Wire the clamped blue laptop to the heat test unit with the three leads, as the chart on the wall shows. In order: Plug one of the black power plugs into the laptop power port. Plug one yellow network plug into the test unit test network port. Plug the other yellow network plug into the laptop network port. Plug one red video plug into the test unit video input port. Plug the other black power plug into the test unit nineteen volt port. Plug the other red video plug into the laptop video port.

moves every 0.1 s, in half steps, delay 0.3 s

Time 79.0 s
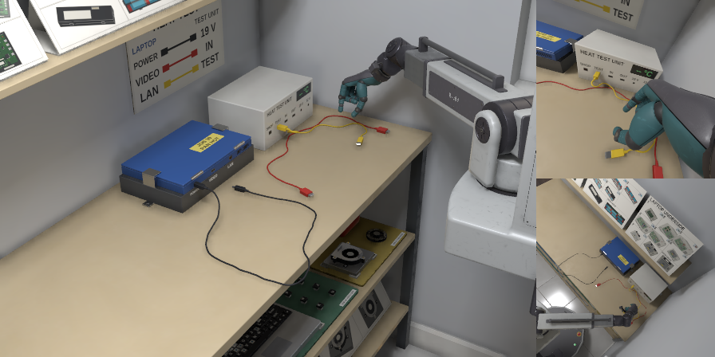C530 R555740758476594475427500568016t515523622i515572623m507536587r491531579l482532570e595691729

R524530505510464493500
R522530503508474494500
R521530502505484496500
R511518502502492499500
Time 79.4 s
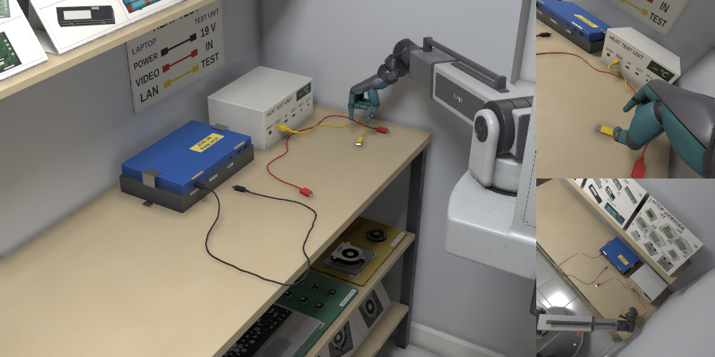C530 R564747760489597478408499538016t515523622i515572623m507536587r491531579l482532570e600695738

hold
R498500501
hold
R497502500
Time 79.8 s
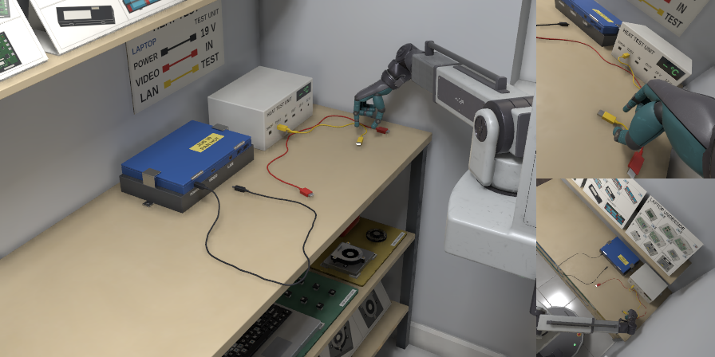C530 R567752760493598480404499528016t515523622i515572623m507536587r491531579l482532570e603699741

R490516493497500500500
R481530484493500500500
R481536484493500500500
R486536491496500501500
R492532496496500501500
R496524498
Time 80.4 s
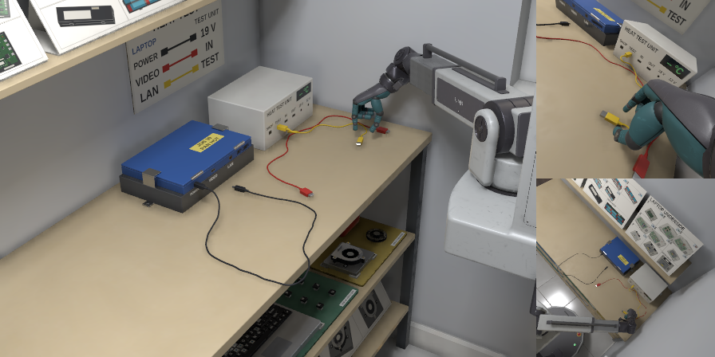C530 R566755758493597478404500528016t515523622i515572623m507536587r491531579l482532570e601702741

R499514498
hold
hold
Rt500499501
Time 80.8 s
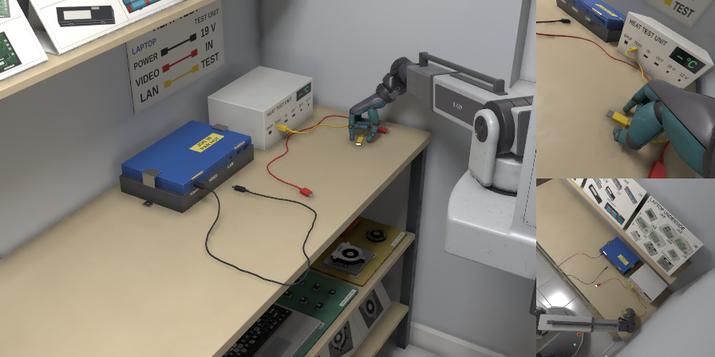C530 R564762757493596475404500528016t515523622i515572623m507536587r491531579l482532570e600708741

R498504501i500497500
R497500502t500503501i500494500
R496498501t500507501i500494500
Rt500505500i501494499
Rt500505500i501495500
Rt500503499r500500499
